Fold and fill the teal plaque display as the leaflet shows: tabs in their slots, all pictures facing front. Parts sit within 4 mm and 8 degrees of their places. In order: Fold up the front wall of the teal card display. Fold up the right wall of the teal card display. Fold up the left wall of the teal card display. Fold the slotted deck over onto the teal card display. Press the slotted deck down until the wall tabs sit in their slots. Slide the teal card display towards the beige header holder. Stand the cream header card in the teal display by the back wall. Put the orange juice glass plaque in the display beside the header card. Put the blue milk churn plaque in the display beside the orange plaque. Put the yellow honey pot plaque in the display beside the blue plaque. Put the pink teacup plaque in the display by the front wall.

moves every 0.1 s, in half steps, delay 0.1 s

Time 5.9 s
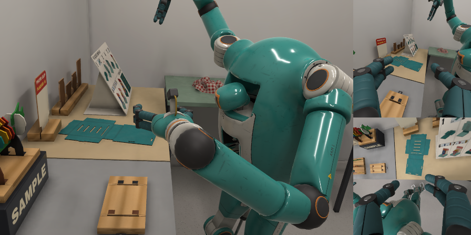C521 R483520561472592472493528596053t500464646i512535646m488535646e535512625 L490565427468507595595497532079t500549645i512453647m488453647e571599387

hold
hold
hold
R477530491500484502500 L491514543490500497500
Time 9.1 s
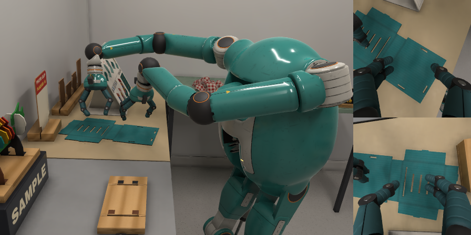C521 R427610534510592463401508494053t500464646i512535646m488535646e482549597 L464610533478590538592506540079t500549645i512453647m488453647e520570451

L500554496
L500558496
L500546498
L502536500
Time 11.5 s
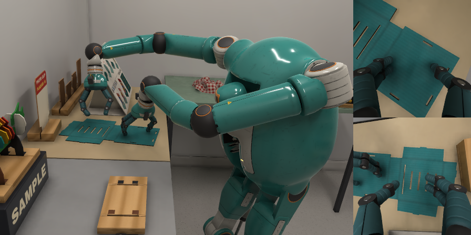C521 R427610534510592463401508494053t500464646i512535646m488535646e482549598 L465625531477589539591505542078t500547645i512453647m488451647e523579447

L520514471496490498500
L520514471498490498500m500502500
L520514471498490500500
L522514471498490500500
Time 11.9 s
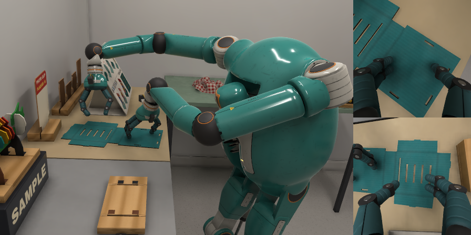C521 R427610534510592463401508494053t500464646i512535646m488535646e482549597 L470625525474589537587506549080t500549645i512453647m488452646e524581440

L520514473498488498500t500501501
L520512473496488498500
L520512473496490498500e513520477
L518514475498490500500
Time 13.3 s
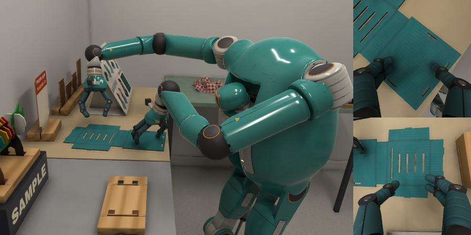C521 R425613536509592462400509497053t500464646i512535646m488535646e483550598 L477625516469590532580506559080t500549645i512453647m488453647e527585431

R485534523 L500488502t500500501m500499500
R493530512502504500500 L498492502500502500500t500501500
R496524506 L487494517498514498500
R498522502 L478496529498524498500
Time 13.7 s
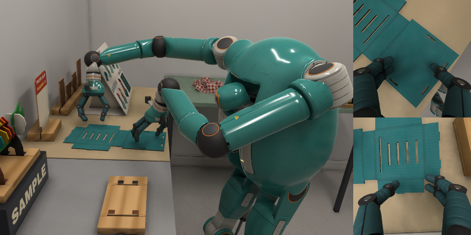C521 R421620542507592462400509502053t500464646i512535646m488535646e483553598 L476623516469590532581506559078t500548646i512453647m488453647e526584431

L481504523498520500500
R500506500 L493512510498510500500
hold
hold
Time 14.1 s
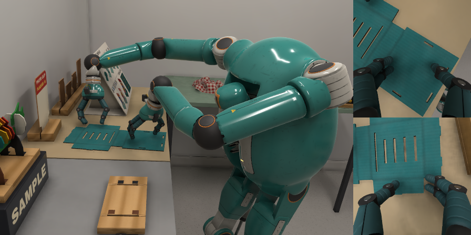C521 R421623542507592462400509503053t500464646i512535646m488535646e483554597 L473623521475590534588507548079t500549646i512453647m488453647e524581436

hold
hold
L500506500
L500514500
L500518500
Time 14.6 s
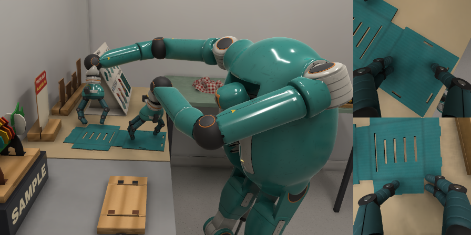C521 R421623542507592462400509503053t500464646i512535646m488535646e483554597 L473624521475590534588507548079t500549646i512453647m488453647e524581436

L500516500
L500522500500500500500
L500526500
L500528500
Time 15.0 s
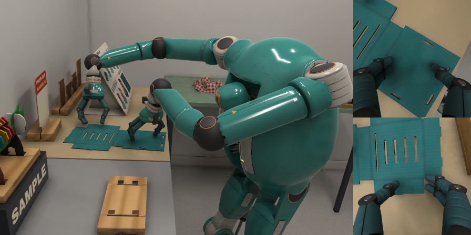C521 R421622542507592462400509503053t500464646i512535646m488535646e483554597 L473625521475590536588506547079t500548645i512453647m488452646e525582436

hold
L498528498t500502501m500501501
hold
Lt500503501m500502501
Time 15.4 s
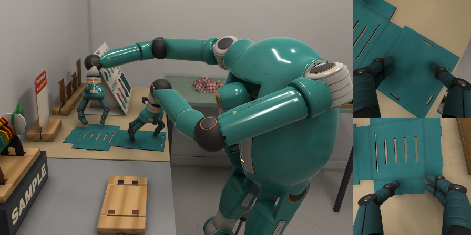C521 R422623542507592463400509503053t500464646i512535646m488535646e482555597 L473625521475590536588505547078t500547645i512453647m488451646e525582436

R498500500 L498530498
R498502500 L498532498
R496504502 L498534500
R496504502 Lm500502502
R496504500 Lt500503502
R496504500
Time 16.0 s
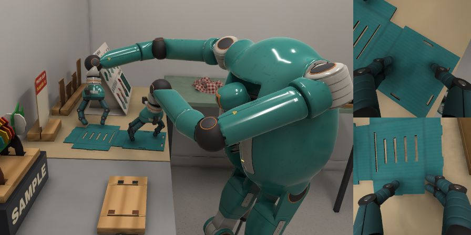C521 R422623542507592463400509503053t500464646i512535646m488535646e482555597 L473625521475590536588505547079t500548645i512453647m488452646e525582436

R496504502
R496504502
R496504500 Lt500504501
R498504500
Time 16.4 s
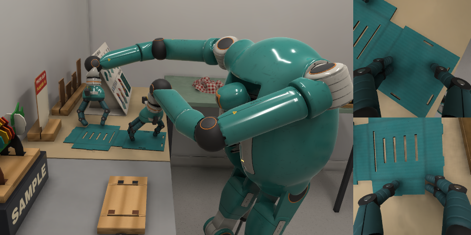C521 R422624542507592463400509503053t500464646i512535646m488535646e482555597 L473625521475590537588505547079t500548646i512453647m488452646e525582436

R496502502m500500501
R496502502 L500536500t500504500
hold
hold
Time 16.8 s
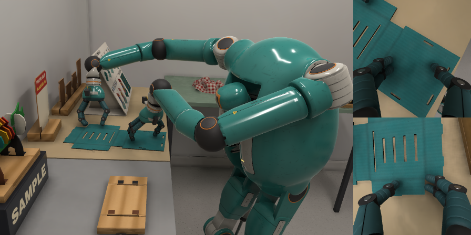C521 R421624542507592463400508503053t500464646i512535646m488534646e482555597 L473625520475590537588505547079t500548646i512453647m488453647e525582436

hold
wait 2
R502504502
R506504502
R508504501
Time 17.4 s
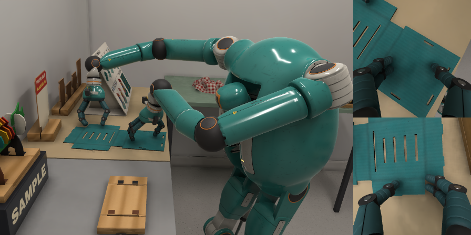C521 R422624542506592463400508503053t500464646i512535646m488535647e483555597 L473625521475590536588506547079t500548645i512453647m488453647e525582436

R506504502
R506504502
R506504502
R506504502
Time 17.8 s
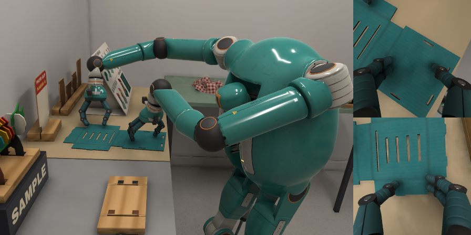C521 R423624542506592463400508503054t500464646i512535646m488536647e484555599 L473625521475590536588506547079t500548645i512453647m488453647e525582436

R506506502m500496500
R506506502 Lt500504500
R506506502m500493500 Lm500501501
R506506502m500491499
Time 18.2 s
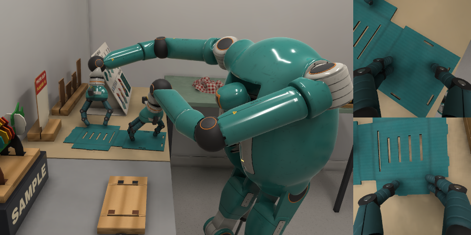C521 R425624542506592462400508503056t500464646i512535646m488540647e484554600 L473625520475590536588506547079t500549645i512453647m488453647e525582436

R506506502m500490499 Lt500504501
R496504500500500498500m500488499 Lm500500501
Rm500486498
Rm500486498
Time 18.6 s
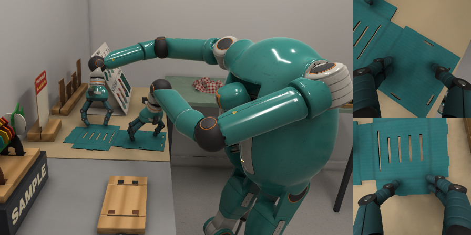C521 R424624542506593463400507503055t500464646i512535646m488539647e484554600 L473625521475590536588506547079t500549645i512453647m488453646e525582436

Rm500487498
Rm500486498
Lm500500502
Rm500485497
R504500498m500484497
R506494496 Lm500499501
R508488495498498502500m500483497 Lm500499501
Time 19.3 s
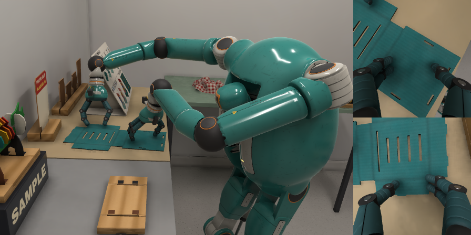C521 R424624542506593463400507503055t500464646i512535646m488538647e484554600 L473625520475590536588506547079t500549645i512453647m488453647e525582436

R508484495498498506500
R510480497500500506500m500481496
R512476499501500508500
R516470499501498512500m500480496
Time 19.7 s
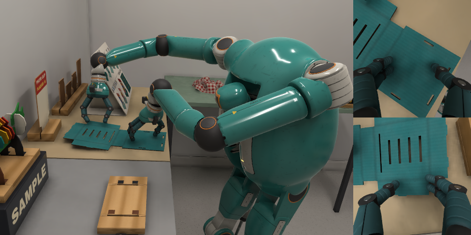C521 R425620541501593463400502503055t500464646i512535646m488538647e486551603 L473625520475590536588506547079t500549645i512453647m488453647e525582436

R522468499499498514500m500480496 Lm500498501
R528464498499500514500m500479496
R532464498501500514500
R536466498501500516500m500478495
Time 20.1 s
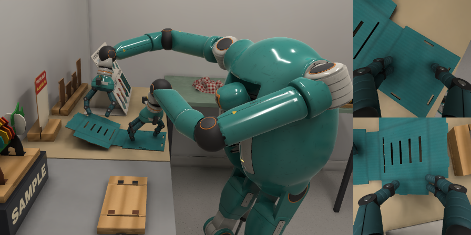C521 R428612541489592463401490503055t500464646i512535646m488538647e491545609 L473625520475590536588506547079t500549645i512453647m488453647e525582436

R542470497499498516500
R550470499499498516500m500477495
R556472498501500518500m500477495 Lm500498501
R560476498501500520500m500478495
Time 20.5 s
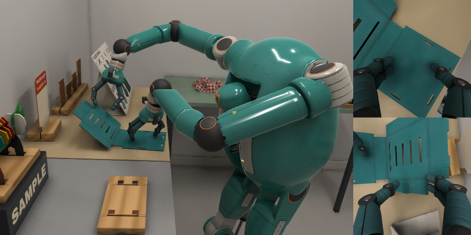C521 R435603541476590463403475502054t500464646i512535646m488536646e500536616 L473625521475590536588506547079t500549645i512453647m488453647e525582436

R560484498499500518500 Lt500504501
R554492499499500514500 Lm500498501
R548500499501500510500m500484497
R544504499501500510500 Lm500498501
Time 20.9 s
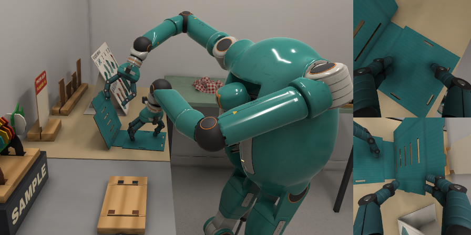C521 R446597541461584464409459503051t500464646i512535646m488530645e510526621 L473625521475590536588505547079t500548646i512453647m488452647e525582436

R536506500499500508500i500500501m500486498
R520508501m500487498
R494512500499500492500m500489499
R464518502501500482500m500490499
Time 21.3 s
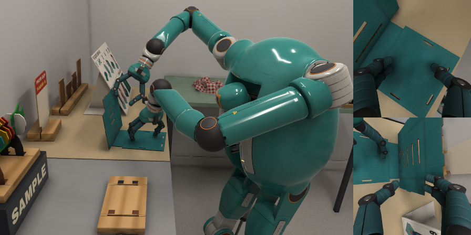C521 R453596540454581464413451503050t500464646i512533646m488529646e515521622 L473625521475590537588505547078t500548646i512453647m488452647e525582436

R442524502498500474500i500501500m500491499 Lt500505500
R436532502498500470500 Lt500506500
R442538502498500470500m500490499
R450542501498500472500m500490498
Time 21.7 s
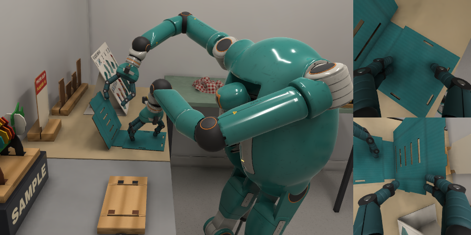C521 R443598541465586463407464503052t500464646i512534647m488532647e507529619 L473625521475590536588505547079t500548646i512453647m488452647e525582436

R458534501498500476500
R466518500499498484500
R468498500499498490500
R466480500500500496500e481502483
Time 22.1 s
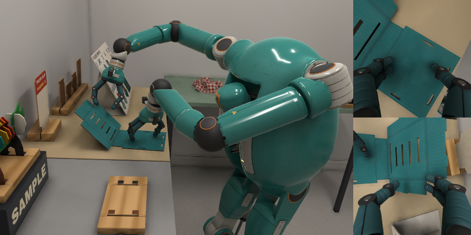C521 R433603541479590463402478502052t500464646i512535647m488531646e498538615 L473625521475590536588506547079t500549645i512453647m488453647e525582436

R470476500m500501500
R484488501m500509502
Rm500510502
R496502502m500508501
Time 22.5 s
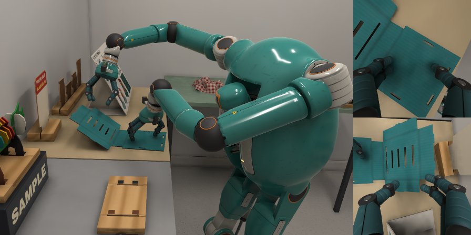C521 R428599541480591463402480502049t500464646i512535647m488526646e495538612 L473625521475590536588506547079t500549645i512453647m488453647e525582436

Lm500497500
hold
hold
hold
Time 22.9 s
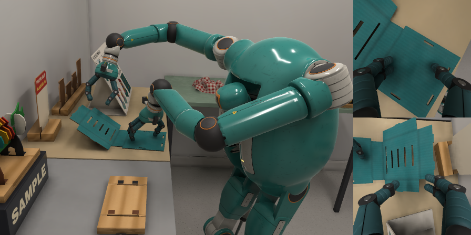C521 R428599541480591463402479502053t500464646i512535647m488534647e495538612 L473625521475590536588505547079t500549645i512453647m488453646e525582436

L500534500m500497501
R494508502
L500536500
R496506502
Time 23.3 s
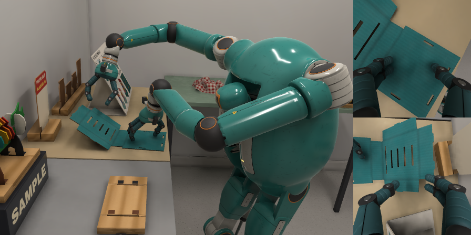C521 R428599541480591463402479502053t500464646i512535647m488534647e495538612 L473625521475590536588505547079t500549645i512453647m488453646e525582436

hold
hold
R481502487512502495500 Lm500497502
R464502472523504488500
R458502463527506486500 Lt500506501
